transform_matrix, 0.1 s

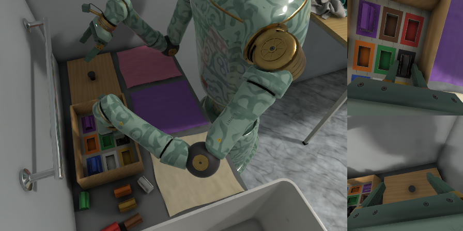R 553 -252 177, 76 -1 -65, 0 -100 1, 110. L 519 77 37, -3 -25 -97, -100 6 2, 34. Base. Camera 503 583 782, -21 -55 -81, -94 35 -1
right matrix: 0.647 -0.002 0.763 0.553 0.002 -1.000 -0.005 -0.252 0.763 0.005 -0.647 0.177; gripper: 0.110
left matrix: -0.056 -0.998 -0.032 0.519 -0.967 0.062 -0.249 0.077 0.250 0.017 -0.968 0.037; gripper: 0.034
base: 0.000 0.000 0.000

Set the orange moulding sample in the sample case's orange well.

right matrix: 0.646 -0.002 0.763 0.553 0.002 -1.000 -0.005 -0.252 0.763 0.005 -0.646 0.177
left matrix: -0.056 -0.998 -0.032 0.520 -0.967 0.062 -0.248 0.081 0.250 0.017 -0.968 0.054
